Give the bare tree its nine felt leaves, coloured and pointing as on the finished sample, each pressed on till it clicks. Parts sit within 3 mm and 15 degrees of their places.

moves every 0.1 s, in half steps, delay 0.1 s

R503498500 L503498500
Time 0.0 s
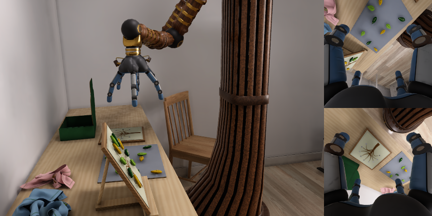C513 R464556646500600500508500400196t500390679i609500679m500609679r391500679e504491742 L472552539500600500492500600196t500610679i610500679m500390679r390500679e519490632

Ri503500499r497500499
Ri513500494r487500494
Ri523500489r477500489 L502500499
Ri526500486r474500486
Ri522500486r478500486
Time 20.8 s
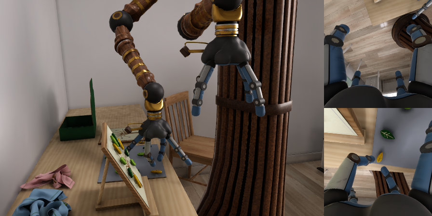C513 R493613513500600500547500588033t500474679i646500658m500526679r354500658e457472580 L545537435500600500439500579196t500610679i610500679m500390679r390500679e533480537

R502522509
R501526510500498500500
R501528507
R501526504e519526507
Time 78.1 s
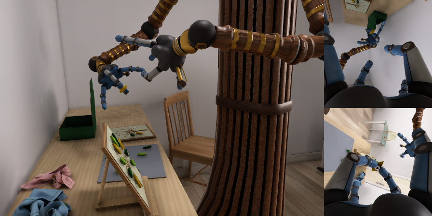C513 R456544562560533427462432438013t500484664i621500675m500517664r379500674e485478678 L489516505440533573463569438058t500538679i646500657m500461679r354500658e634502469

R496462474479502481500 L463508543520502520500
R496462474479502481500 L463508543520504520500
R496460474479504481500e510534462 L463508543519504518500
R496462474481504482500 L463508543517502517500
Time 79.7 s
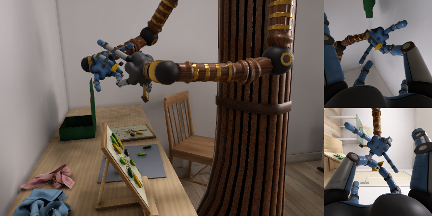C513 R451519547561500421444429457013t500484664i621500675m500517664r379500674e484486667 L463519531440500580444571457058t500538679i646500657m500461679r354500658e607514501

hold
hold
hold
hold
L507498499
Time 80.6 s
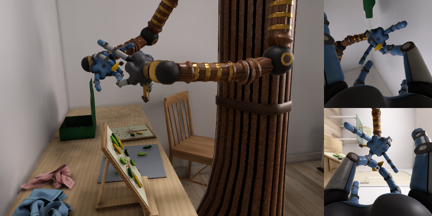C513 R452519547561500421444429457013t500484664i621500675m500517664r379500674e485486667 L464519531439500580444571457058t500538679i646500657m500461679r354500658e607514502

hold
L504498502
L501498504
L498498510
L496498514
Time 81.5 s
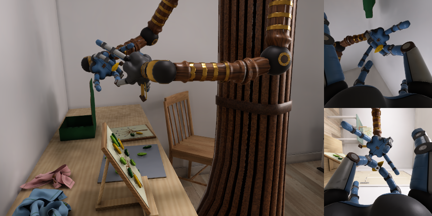C513 R452519547561500421444429457013t500484664i621500675m500517664r379500674e484486667 L461519535439500579444571457058t500538679i646500657m500461679r354500658e606514502

L493498517
L492498515502500499500
L492498515
L492498515
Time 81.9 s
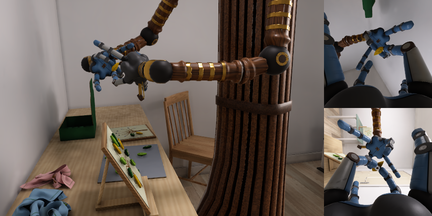C513 R452519547561500421444429457013t500484664i621500675m500517664r379500674e484486667 L458519539439500579445572458058t500538679i646500657m500461679r354500658e604514500

L492498518
L492498518
L493498514
L495498512
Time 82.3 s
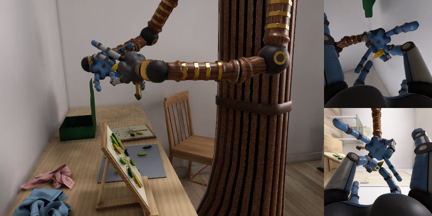C513 R452519547561500421444429457013t500484664i621500675m500517664r379500674e484486667 L455519543439500580445572458058t500538679i646500657m500461679r354500658e602513498

L497498508
L501498504
L504498502
L504498502
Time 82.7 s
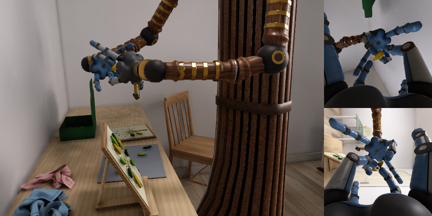C513 R452519547561500421444429457013t500484664i621500675m500517664r379500674e484486667 L453519544439500579445572458058t500538679i646500657m500461679r354500658e600513496

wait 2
Lt500498500m500503500
Lt500496500m500505500
Lt500496500m500505500
Lt500496500m500505500
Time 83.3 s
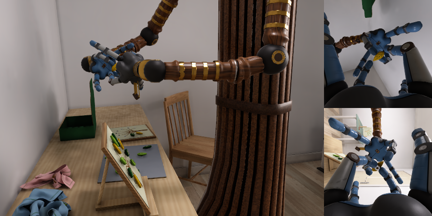C513 R452519547561500421444429457013t500484664i621500675m500517664r379500674e484486667 L453519545439500579445572458054t500537679i646500657m500463679r354500658e600513497

Lt500496500m500505500
Lt500496500m500505500
Lt500499500m500501500
Lt500497498i498500501m500505497r502500501
Lt500494497i493500506m500510495r505500504
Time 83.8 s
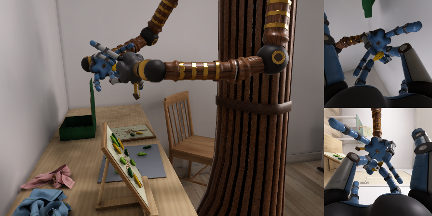C513 R452519547561500421444429457013t500484664i621500675m500517664r379500674e484486667 L453519545439500579445572458045t500533679i646500657m500468680r354500658e600513497

Lt500492496i492500506m500513494r508500506
Li492500506m500511495r508500506
Li492500506r508500506
Li492500505r508500506
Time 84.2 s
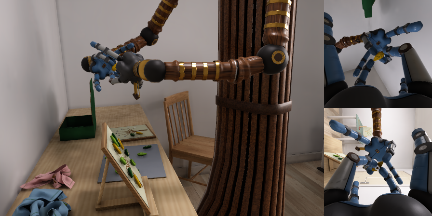C513 R452519547561500421444429457013t500484664i621500675m500517664r379500674e484486667 L453519545439500579445572458043t500532678i638500664m500469678r361500663e600513497

Li492500505r508500505
Li492500505r508500505
Rt500503497m500494496 Li493500504r508500505
Rt500501499m500498499 Li493500504r508500505
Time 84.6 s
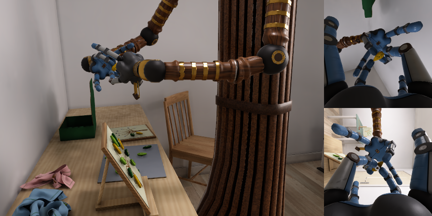C513 R452519547561500421444429457013t500484664i621500675m500517664r379500674e484486667 L453519545439500579445572458043t500532678i629500670m500469678r371500670e600513497

Rt500499500m500501500 Li493500504r509500505
Rt500498500m500502500 Li494500503r509500504
Rt500497500m500503500 Li494500503
Rt500495500i507500496m500505500r493500496 Li495500503
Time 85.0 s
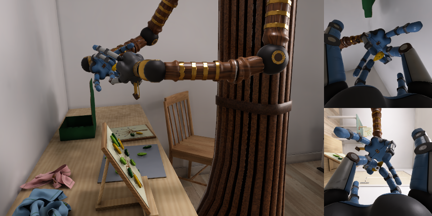C513 R452519547561500421444429457015t500483664i621500675m500517664r379500674e484486667 L453519545439500579445572458043t500532678i621500674m500469678r381500675e600513497

Rt500492499i515500491m500508499r485500491
Ri516500490m500506499r484500490
Ri514500490r485500489
Rt500499500i511500491r489500491
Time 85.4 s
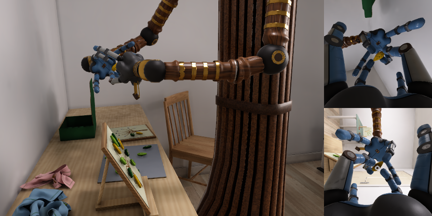C513 R452519547561500421444429457029t500475663i633500667m500524663r366500667e484486667 L453519545439500579445572458043t500532678i616500677m500469678r384500676e600513497

R503498500i509500493
R501498504r495500496
R497498508
R490498516
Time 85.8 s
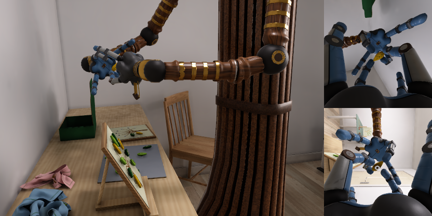C513 R452519547561500421444429457032t500474663i645500658m500525663r356500659e484486667 L453519545439500579445572458043t500532678i616500677m500469678r384500676e600513497

R484498524
R475498538e484486503
R467498547e478482506
R468498546e479484503
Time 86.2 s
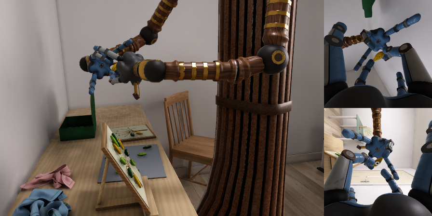C513 R447519553561500421444429457032t500474663i646500658m500525663r354500658e483484668 L453519545439500579445572458043t500532678i616500677m500469678r384500676e600513497

R475498538e483488499
R483498526e486490496
R492498515
R498498507
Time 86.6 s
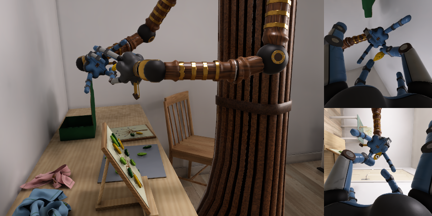C513 R440519562561500421444429457032t500474663i646500658m500525663r354500658e480481669 L453519545439500579445572458043t500532678i616500677m500469678r384500676e600513497

hold
hold
hold
Rt500490508m500510508
Rt500467517m500536518
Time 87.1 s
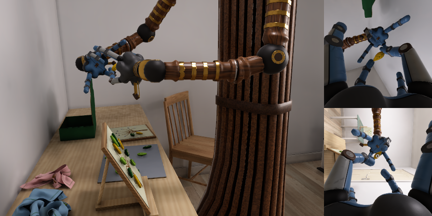C513 R440519563561500421444429457032t500474663i646500658m500526663r354500658e480481669 L453519545439500579445572458043t500532678i616500677m500469678r384500676e600513497

Rt500436518m500564518
Rt500434508m500566508
Rt500454499m500552498
Rt500475496
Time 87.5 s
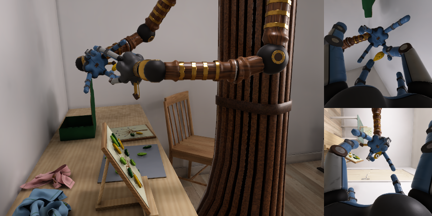C513 R440519563561500421444429457165t500406682i646500658m500591683r354500658e480481669 L453519545439500579445572458043t500532678i616500677m500469678r384500676e600513497

hold
Rt500495499
hold
hold
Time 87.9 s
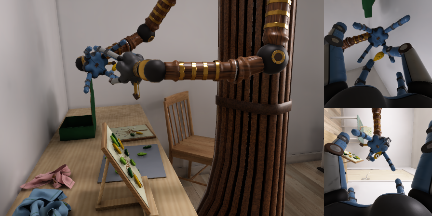C513 R440519563561500421444429457196t500390679i646500658m500609679r354500658e480481669 L453519545439500579445572458043t500532678i616500677m500469678r384500676e600513497

hold
Le495502504
Le494504518
Le494504524
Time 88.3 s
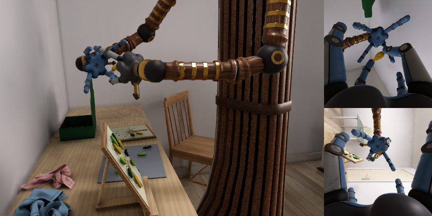C513 R440519562561500421444429457196t500390679i646500658m500609679r354500658e480481669 L453519545439500579445572458043t500532678i616500677m500469678r384500676e600513498

Le493502519
Le495502515
Le495502512
Le494500511
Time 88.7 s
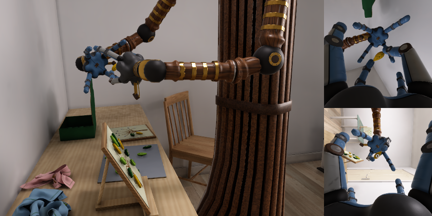C513 R440519563561500421444429457196t500390679i646500658m500609679r354500658e480481669 L453519545439500579445572458043t500532678i616500677m500469678r384500676e600514504

hold
Le495500507
hold
Le495500507
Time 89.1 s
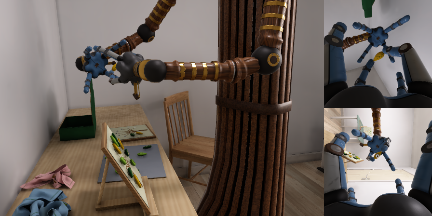C513 R440519562561500421444429457196t500390679i646500658m500609679r354500658e480481669 L453519545439500579445572458043t500532678i616500677m500469678r384500676e599514507

hold
hold
Le494500505
hold
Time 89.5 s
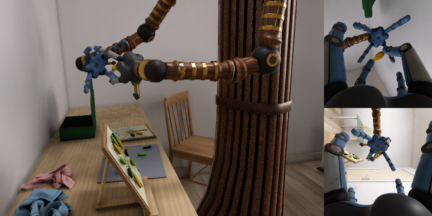C513 R440519563561500421444429457196t500390679i646500658m500609679r354500658e480481669 L453519545439500579445572458043t500532678i616500677m500469678r384500676e599514509

hold
hold
Le494500505
hold
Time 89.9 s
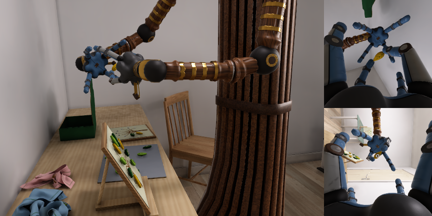C513 R440519563561500421444429457196t500390679i646500658m500609679r354500658e480481669 L453519545439500579445572458043t500532678i616500677m500469678r384500676e599514510

hold
hold
Le494498505
hold
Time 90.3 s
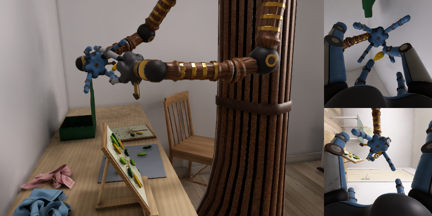C513 R440519563561500421444429457196t500390679i646500658m500609679r354500658e480481669 L453519545439500579445572458043t500532678i616500677m500469678r384500676e598515511

hold
hold
R504498502t500505500m500495500 L504500499
R505500503t500511500m500489500 L506504500
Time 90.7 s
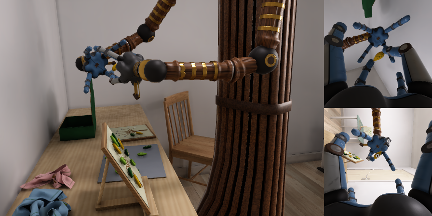C513 R440519563561500421444429457196t500390679i646500658m500609679r354500658e480481669 L453519545439500579445572458043t500532678i616500677m500469678r384500676e598514512

R508504509t500512500m500488500 L508510501
R512506514t500509500m500489500 L510514499
R513508518t500506500m500489500 L513520499
R514510522t500505500m500489500 L514528501
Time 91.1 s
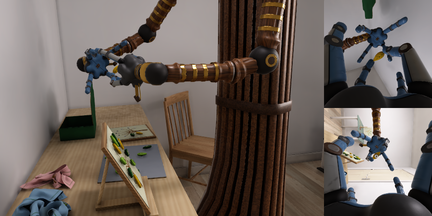C513 R441521565561500421444429457172t500404679i646500658m500595679r354500658e481482670 L454522545439500579445572458043t500532678i616500677m500469678r384500676e599515513

R516512528504500502500t500506500m500489500 L517534501t500492496m499510496
R519514534508500506500t500507500m500489500e508488525 L520538501499498498500
R520514538516498512500t500508500m500489500e508474540 L521544503494492487500
R521516540526498520500t500508500m500488500e509466550 L522546504489486472500
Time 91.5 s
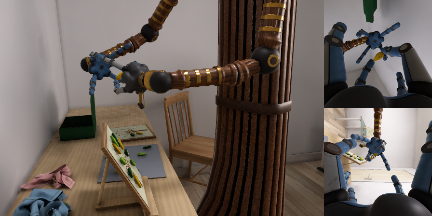C513 R444524572561505421446429454150t500412679i646500658m500581679r354500658e485481674 L458531545438502578447573456043t500531678i616500677m499469679r384500676e601515515

R521516540528498523500t500508500m500488500e513460555 L524544503487482466500
R520516541529500525500t500508500m500488500e512456553 L524544503485480465500e539502524
R518520540531500523500t500508500m500488500e511454552 L522544504484480463500
R519522537530498522500t500508500m500488500e509454547 L522548504482478460500
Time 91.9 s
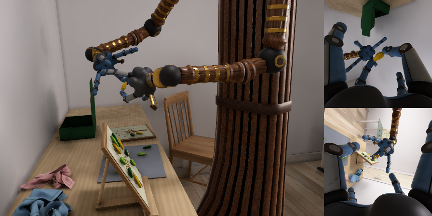C513 R448529581557532425458433439126t500422679i646500658m500567679r354500658e489473687 L462542546432525569472578444043t500531678i616500677m499469679r384500676e610516522

R519520537530498522500t500508500m500488500e508454543 L521546500483478462500
R516522537531500523500t500510500m500488500e507448542 L520544501484480463500
R516524537529500525500t500511500m500488500e491428545 L521544506484480463500
R519524537528498523500t500512500m500487500e483420541 L522546507484480463500
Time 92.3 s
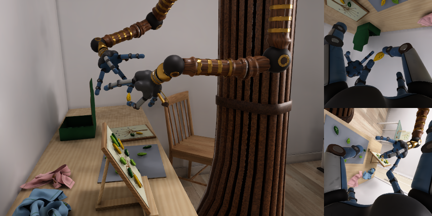C513 R451536590550558435469442424100t500433679i646500658m500553679r354500658e492462697 L466554546434553553505574432043t500531678i616500677m499469679r384500676e616515525

R517524535530500522500t500513500m500487500e481424533 L522546504484480463500
R516524534531500523500t500513500m500487500e470412526 L521546503484480461500t500493497m501511495
R516526534531500523500t500514499m500487499e468420518 L520544504484480461500
R516528534530500522500t500514499m500487499e477440510 L520544504484480463500
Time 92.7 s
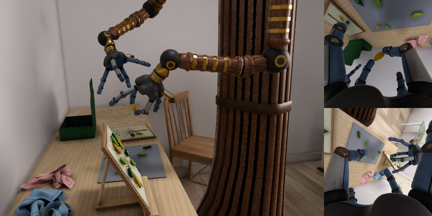C513 R454543598538579451479456413069t500449679i646500658m500538679r354500658e487444705 L471565547445576536536560428043t500531678i616500677m500469679r384500676e614516525

R515528532530500522500t500513500m500494500e481454506 L521546506484480463500
R513528534531500523500t500512500m500495500 L521546506484480463500
R515530532531498523500t500512500m500497500 L520546504484480463500
R513532531528498523500t500502499m500496499 L518546506486482462500
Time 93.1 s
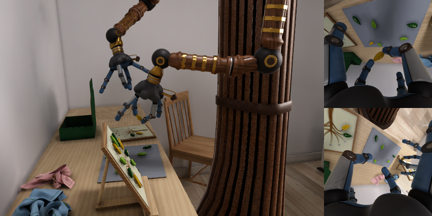C513 R456551607523593471485474405044t500466679i646500658m500529679r354500658e482433706 L475576547465592519561538430043t500531678i616500677m500469678r384500676e606515521

R512534529528500523500t500503498i495500504m500491497r505500505 L517548507484482461500
R512534529530500522500t500504500i501500500m500499500r500500499 L515548505484480463500
R511534531528500520500t500504500i499500500m500498499r501500501 L514548504488482468500
R511534531523500517500t500504499i494500505m500497498r505500504 L515548503491488474500
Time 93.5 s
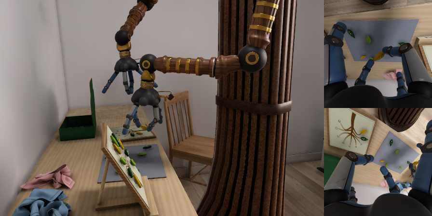C513 R457559614507599492488493401032t500471678i644500659m500523678r357500660e480433704 L479588548490599504578510438043t500531678i616500677m500469678r384500676e589513516

R511536531514500509500t500501500i502500499m500503501r498500499 L514548501494494484500
R510536533 L514548501
R508536533501500502500 L513550502
R509536532t500500501 L511552501
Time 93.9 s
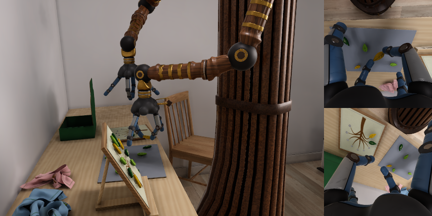C513 R458567622501600500488500401033t500473678i645500658m500525678r355500659e481438704 L482600548500600500581499441043t500531678i616500677m500469678r384500676e580511515

R506534529i501500499 L507548499
R507530526 L506542500
R506526522 L503536500
R506522519 L503530500
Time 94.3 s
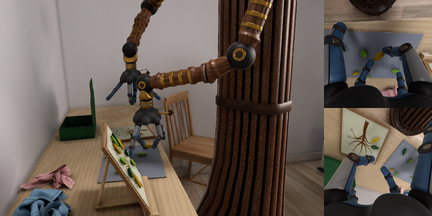C513 R459575628500600500488500401034t500473679i645500659m500526679r355500659e485440705 L483611548500600500581499441043t500531678i616500677m500469678r384500676e578510515

R506516516 L504524499
R506510513 L504518499
R505506509 L503512500
R504504505 L503508500
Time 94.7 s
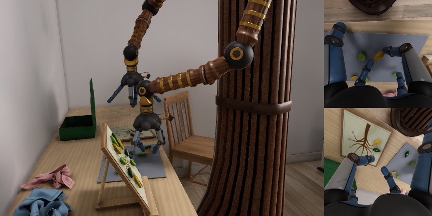C513 R460579631500600500488500401034t500473679i645500659m500526679r355500659e487441706 L483616548500600500581500441043t500531678i616500677m500469678r384500676e576510515

R501502502 L503506500
L502506499
L502510499
L503514500
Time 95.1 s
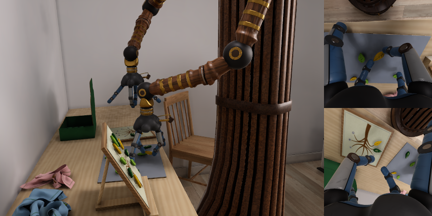C513 R459579632500600500488500401034t500473679i645500659m500526679r355500659e487441706 L483618548500600500581500441043t500531678i616500677m500469678r384500676e575509516

L503516500
L503516497
L502514499
L503514500
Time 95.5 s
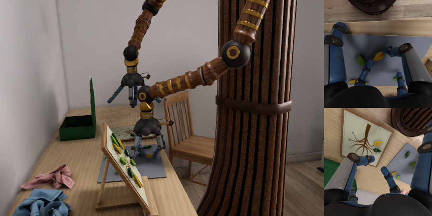C513 R459579632500600500488500401034t500473679i645500659m500526679r355500659e487441706 L483622548500600500581500441043t500531678i616500677m500469678r384500676e573508516

L503512500
L503508500
L503502500t500493498m499512495
hold
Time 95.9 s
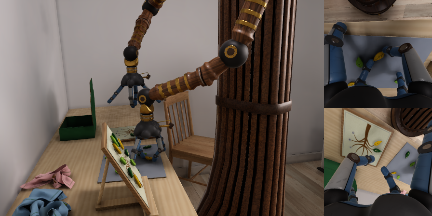C513 R459579632500600500488500401034t500473679i645500659m500526679r355500659e487441706 L483625548500600500581500441043t500531678i616500677m500469678r384500676e571508516

hold
hold
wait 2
L502498499
L499498498
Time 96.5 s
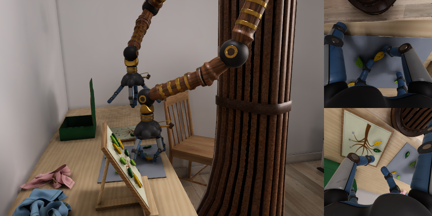C513 R459579632500600500488500401034t500473679i645500659m500526679r355500659e487441706 L483625548500600500581500441043t500532679i616500677m500469678r384500676e572508516

hold
hold
hold
Lt500496498m500506498
Lt500499500m500501500
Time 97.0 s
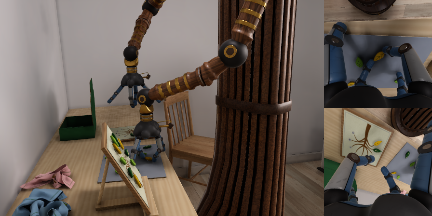C513 R459579632500600500488500401034t500473679i645500659m500526679r355500659e487441706 L483625548500600500581500441043t500532679i616500677m500469678r384500676e571508516

Lt500501500m500499500
Lt500502500m500498500
Lt500502499m500498499
Lt500503500i502500499m500497500r498500499
Lt500503500i504500498m500496500r496500498
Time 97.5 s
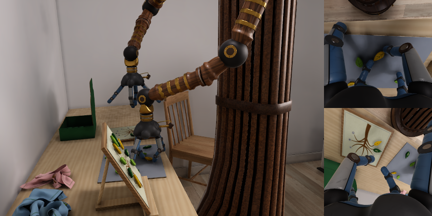C513 R459579632500600500488500401034t500473679i645500659m500526679r355500659e487441706 L483625548500600500581500441048t500534679i616500677m500467679r384500676e571508516

Li516500491r484500491
Li517500490r480500488
Lt500501500i516500490r483500490
L504496499i514500490m500499500r489500493
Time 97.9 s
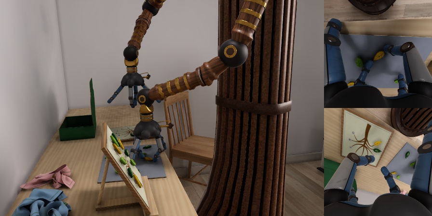C513 R459579632500600500488500401034t500473679i645500659m500526679r355500659e487441706 L483625548500600500581500441054t500537679i628500671m500463679r371500670e571508516

L504490499i511500492r492500494
L503480500i509500493r492500494
L503468500
L503456500i503500497
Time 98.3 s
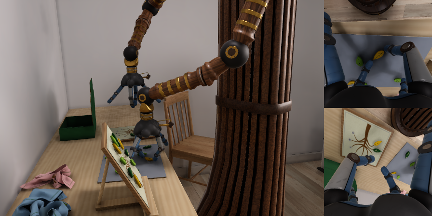C513 R459579632500600500488500401034t500473679i645500659m500526679r355500659e487441706 L483622548500600500581500441056t500538679i643500660m500463679r358500661e573508516

L504444499
R501502492 L512428492500498500500
R496508477 L530416482
R489518457501498502500 L551420464499494498500
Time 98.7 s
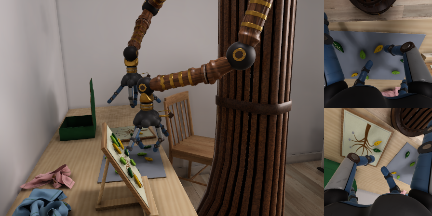C513 R459580631500600500488500401034t500473679i645500659m500526679r355500659e487442706 L484610547499600500581501442056t500538679i645500658m500462679r354500658e580511515

R482526436501496502500 L576440447499488498500
R475534419500490500500 L592462436499484498500
R471540406500478500500 L598480430499482498500
R467544398500468503500r498500498 L600492429499482498500
